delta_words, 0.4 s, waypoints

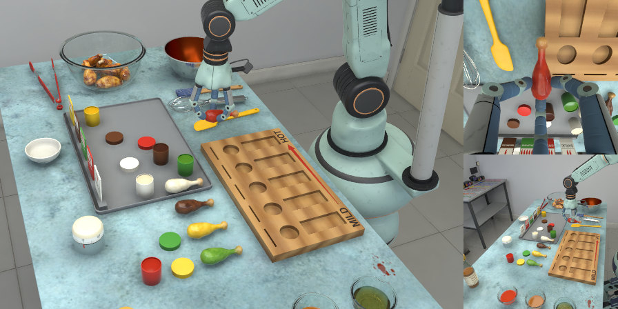R 2 765 1168, -1 100 0, -10 0 -99, 30, tips 0 -22 146, 21 12 146, -20 11 146. Base. Camera 871, 4 61 79, 100 -7 0

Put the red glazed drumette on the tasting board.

R right 104 down 16 near 62 tipaway 0 close 15t500510496i487492494m512493494 B500500500
